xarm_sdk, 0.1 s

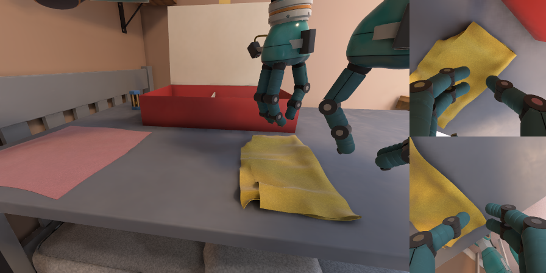R 404 -149 873, -1 1 -100, -62 -79 0, 20, tips 0 -19 146, 12 18 146, -12 18 147. L 536 -88 876, 4 -11 -99, 59 -80 12, 20, tips 0 19 146, 12 -18 147, -12 -18 147. Base. Head 8 22. Camera 190 13 963, 92 13 -37, 14 -99 0
right.set_servo_cartesian([404.1, -149.1, 873.3, -179.8, 0.6, -38.2])
right.set_gripper_position(133)
right.move_thumb(0.0, -19.1, 145.7)
right.move_index(11.5, 17.8, 146.5)
right.move_middle(-11.5, 17.9, 146.7)
left.set_servo_cartesian([536.0, -88.0, 875.9, 173.2, 1.8, 36.3])
left.set_gripper_position(135)
left.move_thumb(0.0, 19.2, 145.8)
left.move_index(11.5, -18.1, 146.9)
left.move_middle(-11.5, -17.7, 147.0)
base.move(0.0, 0.0, 0.0)
head.move(7.9, 22.0)

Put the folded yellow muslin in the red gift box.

right.set_servo_cartesian([410.7, -146.1, 873.3, -179.8, 1.3, -45.2])
right.set_gripper_position(154)
right.move_thumb(0.0, -21.1, 145.8)
right.move_index(11.5, 19.8, 146.5)
right.move_middle(-11.5, 19.9, 146.7)
left.set_servo_cartesian([529.9, -73.7, 875.9, 173.7, 2.7, 43.3])
left.set_gripper_position(156)
left.move_thumb(0.0, 21.2, 145.8)
left.move_index(11.5, -20.1, 146.9)
left.move_middle(-11.5, -19.7, 147.0)
base.move(0.1, 0.0, 0.0)
